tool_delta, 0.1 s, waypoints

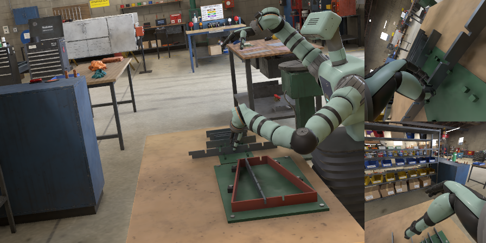R 187 214 1968, -57 67 -48, -71 -10 69, 81, tips 13 -10 103, 18 89 104, 3 90 105. L 139 614 1828, -26 96 9, 2 9 -100, 17, tips 13 -25 104, 17 -54 106, 3 -54 105. Base. Camera 646, -3 25 97, 99 13 0

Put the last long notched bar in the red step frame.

R500500500500500500500 L503501512499500499501t500500500i501499500m500500500 B500501501
